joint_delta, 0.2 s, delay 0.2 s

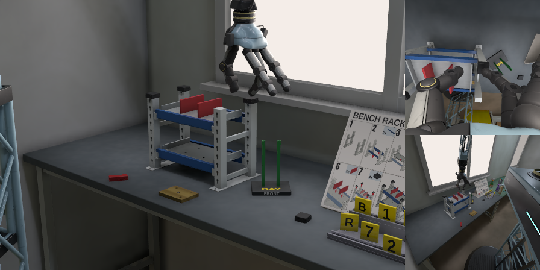R joints 49 63 -5 88 12 29 62, 509 -571 255, 2 1 -100, -55 -83 -2, 40, tips 0 -32 176, 30 124 157, 0 31 178, -30 123 158. Torso joints 783. Camera -1200 -755 604, 95 17 -27, 17 -99 -1

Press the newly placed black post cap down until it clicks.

R497514500493502495502501t500500500i500500500m500500500r500502498
